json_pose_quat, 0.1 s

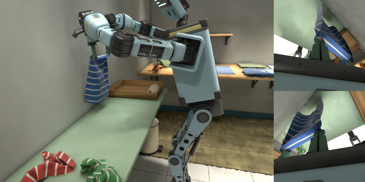R 517 103 385, 0 22 -98, -47 -86 -19, 2. L 526 276 389, -1 -20 -98, 46 -87 18, 2. Base. Camera -32 1307 548, 27 -91 -32, -96 -28 -3
{"right": {"position": [0.517, 0.103, 0.385], "rotation": [0.105, -0.964, 0.242, 0.029], "gripper": 0.002}, "left": {"position": [0.526, 0.276, 0.389], "rotation": [0.099, 0.967, 0.233, -0.028], "gripper": 0.002}, "base": [0.000, 0.000, 0.000]}

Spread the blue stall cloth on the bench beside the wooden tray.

{"right": {"position": [0.517, 0.102, 0.385], "rotation": [0.104, -0.964, 0.243, 0.029], "gripper": 0.004}, "left": {"rotation": [0.098, 0.967, 0.234, -0.027], "gripper": 0.001}}
